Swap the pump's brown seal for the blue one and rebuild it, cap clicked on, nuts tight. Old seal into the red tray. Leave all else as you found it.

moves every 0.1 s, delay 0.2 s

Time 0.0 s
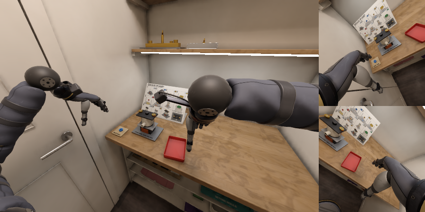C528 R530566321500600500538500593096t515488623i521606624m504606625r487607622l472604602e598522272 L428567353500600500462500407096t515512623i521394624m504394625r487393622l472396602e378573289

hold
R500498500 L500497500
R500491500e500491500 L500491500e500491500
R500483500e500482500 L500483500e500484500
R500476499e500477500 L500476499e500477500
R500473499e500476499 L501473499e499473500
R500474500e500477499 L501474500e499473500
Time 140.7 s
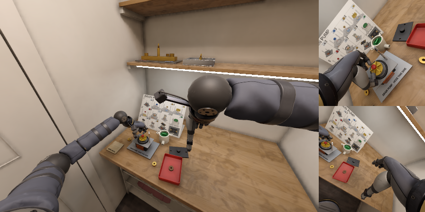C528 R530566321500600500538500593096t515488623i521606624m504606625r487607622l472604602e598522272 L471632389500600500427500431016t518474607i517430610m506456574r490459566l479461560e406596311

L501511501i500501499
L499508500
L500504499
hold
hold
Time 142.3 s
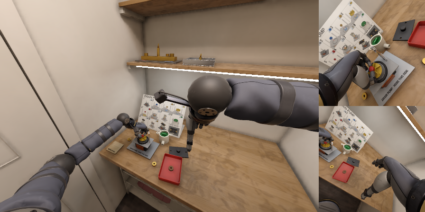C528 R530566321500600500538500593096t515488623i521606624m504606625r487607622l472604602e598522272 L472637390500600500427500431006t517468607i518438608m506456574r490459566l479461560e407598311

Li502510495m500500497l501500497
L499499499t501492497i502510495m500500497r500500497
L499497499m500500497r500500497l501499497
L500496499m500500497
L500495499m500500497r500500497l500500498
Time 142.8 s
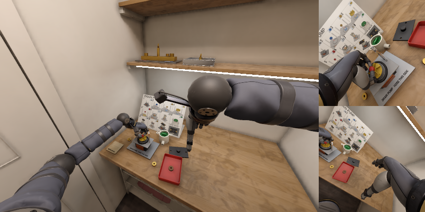C528 R530566321500600500538500593096t515488623i521606624m504606625r487607622l472604602e598522272 L472636390500600500427500431005t518467606i518439608m507456569r490459561l479461556e407598311

Li502511494m500500497l500500498
Lm500500497r499499497l500500498
hold
Lm500499498l500499499
Lt501494497i502508496
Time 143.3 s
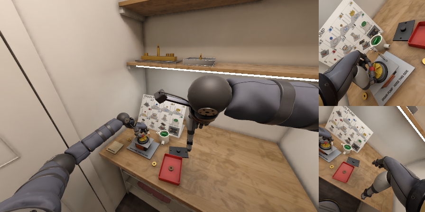C528 R530566321500600500538500593096t515488623i521606624m504606625r487607622l472604602e598522272 L472636390500600499427500431005t518467606i518440609m507456564r490459557l479460552e407598311

Lt500498499i500503499m500500501
Lt500501500i500499500r500500501l500501501
Lt500503500i499498500
Lt500504501i500497499
Lt500505500i500496499
Lt500504500i500494499m500501504r500501503l501500502
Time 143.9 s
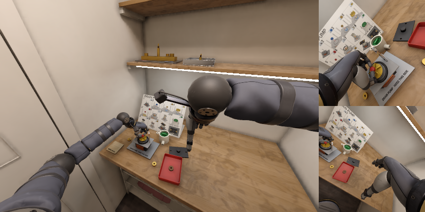C528 R530566321500600500538500593096t515488623i521606624m504606625r487607622l472604602e598522272 L472635390500600500427500431009t517470607i518437609m507456565r490459558l478460553e407597311

Lm500500506r500501504l501500504
Li499498500m500500506r500500504l501501503
Lm500500505r500500504l500501503
Lr500500502l500500502
Lr500500502l500500502
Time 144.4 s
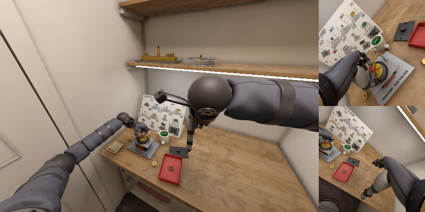C528 R530566321500600500538500593096t515488623i521606624m504606625r487607622l472604602e598522272 L472635390500600500427500431015t518474607i517432608m507456572r490460563l479461557e407597311

L500498500m500500501r500500502
L500489500l500500501
L500481500
L500480500
L500485499
L500491500
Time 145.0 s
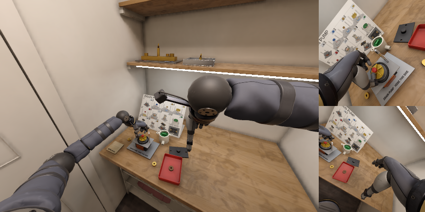C528 R530566321500600500538500593096t515488623i521606624m504606625r487607622l472604602e598522272 L472629390500600500427500431015t518474607i517432608m507457574r490460566l478461559e407595312

hold
hold
hold
Lt500501501i500499502m500500501
Lt500506508i500492510m499499511
L500500499t501520517i501478517m498488533
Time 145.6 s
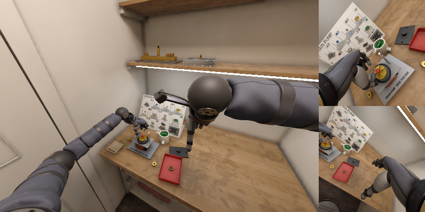C528 R530566321500600500538500593096t515488623i521606624m504606625r487607622l472604602e598522272 L472627390500600500427500431015t518474607i517431609m507457574r490460566l478461559e407595313

Lt501530515i505469513m499458546
Lt499529507i506477505m501445536
Lt497517500i506488499m502452515
Lt497508499i503495499m501475502
hold
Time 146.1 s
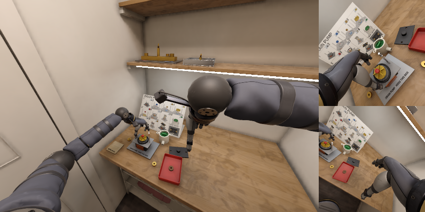C528 R530566321500600500538500593096t515488623i521606624m504606625r487607622l472604602e598522272 L472627390500600500427500431094t517509624i523397625m506403626r490460566l478461559e407595313

hold
L501493500t500498501i500501500m500501500
L504485502500498500500i499500500
L513476505500494500500i500499500
L523470509500490500500
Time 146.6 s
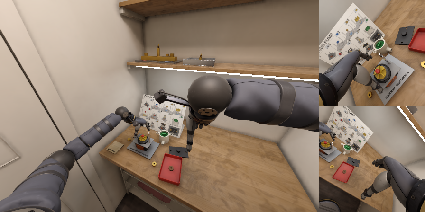C528 R530566321500600500538500593096t515488623i521606624m504606625r487607622l472604602e598522272 L472624390500600500428500431096t515510624i523399626m506395626r490460566l478461559e407594313

L533472513500486500500
L539480516500484500500
L542490517500483501500
L542497518501482501500
L541507517501482500500
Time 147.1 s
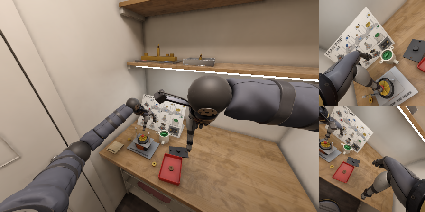C528 R530566321500600500538500593096t515488623i521606624m504606625r487607622l472604602e598522272 L489613397500600499447499415096t515510624i524396625m506395626r490460566l478461559e424592324

L540518516501483500500
L535530514500485500500
L529538512501487500500
L519541508501491500500e521510497
L510539504501495500500
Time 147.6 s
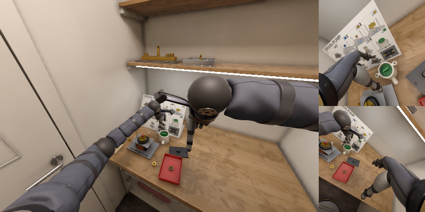C528 R530566321500600500538500593096t515488623i521606624m504606625r487607622l472604602e598522272 L509623405500600499474499403096t515510624i524396625m506395626r490460566l478461559e446594328

L503529502
L500518500
L500509499
hold
hold
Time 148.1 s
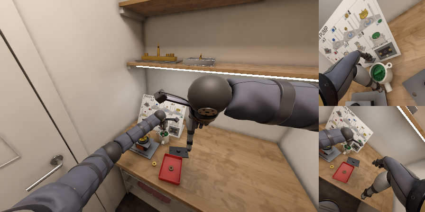C528 R530566321500600500538500593096t515488623i521606624m504606625r487607622l472604602e598522272 L512636407500600500479500402096t515510624i524396625m506395626r490460566l478461559e449598326

hold
L499505500
L499511500
L500517500
L500520499
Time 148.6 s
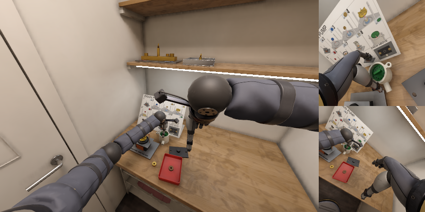C528 R530566321500600500538500593096t515488623i521606624m504606625r487607622l472604602e598522272 L512639407500600500479500402096t515510624i524396625m506395626r490460566l478461559e449598326

L500518499
L500512500
L500506500
hold
hold
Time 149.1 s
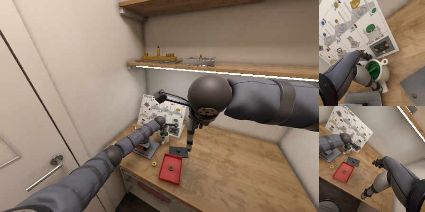C528 R530566321500600500538500593096t515488623i521606624m504606625r487607622l472604602e598522272 L512646406500600500479500402096t515510624i524396625m506395626r490460566l478461559e450601324

hold
Lt500490501i500509501m500508500
Lt500486501i500512501m500511500
Lt500488500i500511500m500511500
Lt500491499i500509499m500511499
Lt500499500i500499500m500501500
Lt500490501i500501501m500502500r500500498l501499499
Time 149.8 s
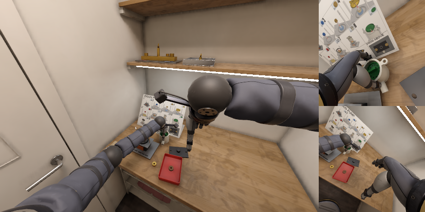C528 R530566321500600500538500593096t515488623i521606624m504606625r487607622l472604602e598522272 L512646406500600500479500402076t515498624i524408626m506407626r490460566l478461559e450601324

Lt500481501i499505501m500505500r500500497l501499497
Lt500480500i499509500m500508499r500500497
Lt501481499i499511500m500511499r500500497l501500498
Lr500500497l500500498
L500499500l500500498
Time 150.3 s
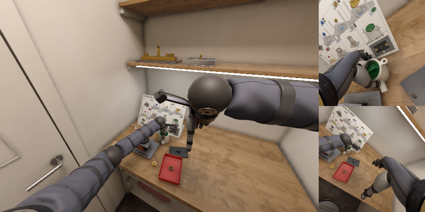C528 R530566321500600500538500593096t515488623i521606624m504606625r487607622l472604602e598522272 L512646406500600500479500402073t515496625i524408626m506407625r490460562l479460556e450601324

L500498500r500500497l500500498
L500496500
L500493500r500499497l500499498
L500490500
L500488499
L499478499r500499499l500499498
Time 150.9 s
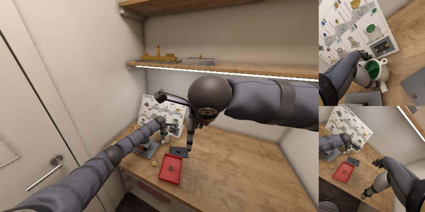C528 R530566321500600500538500593096t515488623i521606624m504606625r487607622l472604602e598522272 L512645406500600500479500402073t515496625i524408626m506408625r490459558l478460553e450600324

L498463499
L496451498
L492446496499501500500r499499499e489480509
L486445494499503500500e483479508
L480447491500504500500
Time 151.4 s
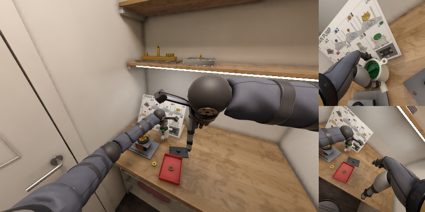C528 R530566321500600500538500593096t515488623i521606624m504606625r487607622l472604602e598522272 L510628406500600500478500402073t515496625i524409626m506408625r490458556l478458551e447594328

L472452487500505500500
L465458484499506500500
L458467482499508500500
L453476479499509500500
L452488479499509500500
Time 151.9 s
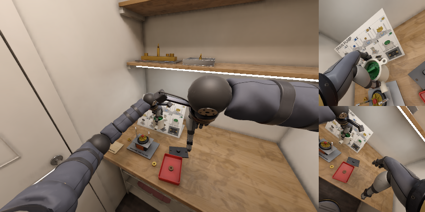C528 R530566321500600500538500593096t515488623i521606624m504606625r487607622l472604602e598522272 L497602400500600500470500405073t515496625i524409626m506408625r490457556l478458551e431587328

L454498480500509500500
L464505484500507500500
L478508490499504500500
L490508495499502501500
hold
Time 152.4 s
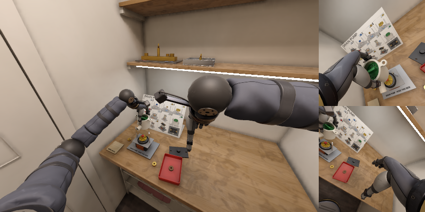C528 R530566321500600500538500593096t515488623i521606624m504606625r487607622l472604602e598522272 L475599390500600501456501410072t516495625i524410626m506408625r490457556l478458551e411588319

hold
hold
hold
L501507498500497501500
L502516497500495502500t499481499i500508500r500499500
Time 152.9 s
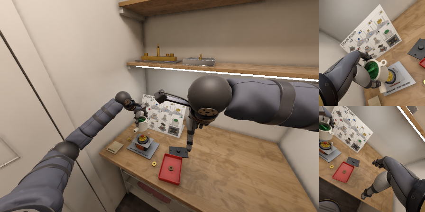C528 R530566321500600500538500593096t515488623i521606624m504606625r487607622l472604602e598522272 L473601389500600500455500410072t516495625i524410626m506408625r490457556l478458551e410588318

L503529498501496502500
L502537499501498502500e495511491
L501533499
L499521500
L500509500
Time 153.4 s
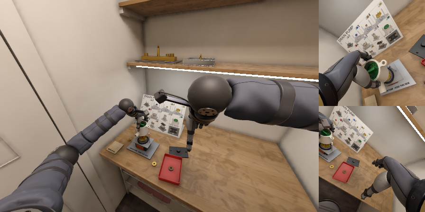C528 R530566321500600500538500593096t515488623i521606624m504606625r487607622l472604602e598522272 L474614389496600500460499408072t515495625i524410626m506407625r490457556l478458551e409593315

hold
hold
L500499499
Lt501481499
L500500499
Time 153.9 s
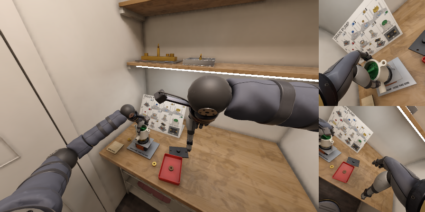C528 R530566321500600500538500593096t515488623i521606624m504606625r487607622l472604602e598522272 L474618389496600501460499408072t515495625i524410626m506407625r490457556l478458551e409594315

L500501499500499500500
L500504499
L500507499501500501500
L500512500
L500515500500500500500
L500516500
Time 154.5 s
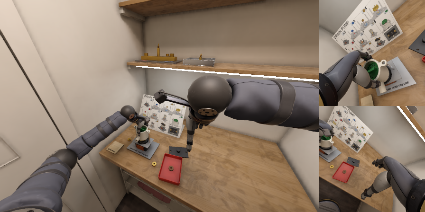C528 R530566321500600500538500593096t515488623i521606624m504606625r487607622l472604602e598522272 L474620388496600502461500408072t515495625i524410625m506407625r490457556l478458551e408595314

L500512500
L500507499
hold
hold
hold
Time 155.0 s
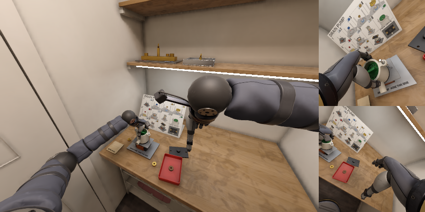C528 R530566321500600500538500593096t515488623i521606624m504606625r487607622l472604602e598522272 L474627388496600501461499408072t516495625i524410625m506407625r490457556l478458551e408597312

L500499500500500499500t500491500i499504500m500505500
L500499500500500498500t499500500i500501500m500501500
L499499500499500497500t500501500i500498500m500498500
L499498499t500502500i500497500m500497500
L500491499t500503500i500496500m500496500
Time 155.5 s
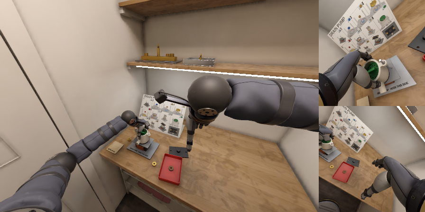C528 R530566321500600500538500593096t515488623i521606624m504606625r487607622l472604602e598522272 L474627389499600500461500408075t515497625i524408625m506406625r490457556l478458551e408597312

L500484500500500499500t500508500i500493500m500493500r500501502l500501501
L500481500t500512499i500492500m500491500r500502505l501502505
L500483500i500493499m500494500r500501504l500501504
L500490500r500503504l501502504
L500496500r500502504l501501504
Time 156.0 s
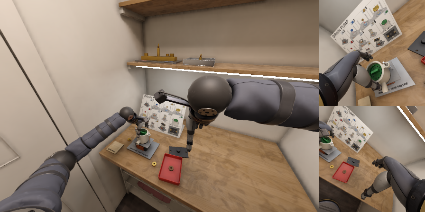C528 R530566321500600500538500593096t515488623i521606624m504606625r487607622l472604602e598522272 L474620389500600500461500408096t515509624i524398625m506396625r490458560l478460554e408595313

Ll501500504
Li499499500r500500502
Lt500493501i499506501m500504500r500499502
Lt500485501i500515501m500512500l500500501
Lm500512500
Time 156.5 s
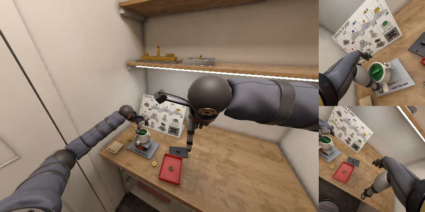C528 R530566321500600500538500593096t515488623i521606624m504606625r487607622l472604602e598522272 L474619389500600500461500408096t515509624i524398625m506397625r490460565l479461559e408594314

Lt500490500i500511500m500512500
Lt500489500i500511500m500512500
Lt500488500i500511500m500512500
Lt500489500i500511500m500512500
Lt500490500i500511500m500512500
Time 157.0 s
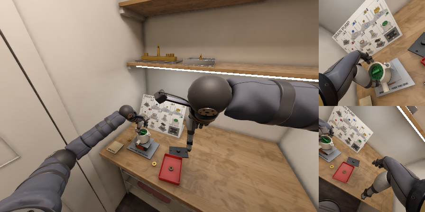C528 R530566321500600500538500593096t515488623i521606624m504606625r487607622l472604602e598522272 L474619389500600500461500408055t515488625i524420626m506418625r490460566l479461560e408594314

Lt500491500i500506500m500505500
Lt500497500i500504500m500505500
Lt500497500i500502500
Lt500496499i500504499m500504499l500500499
L500498500t500498500i500501500m500501500l501500500
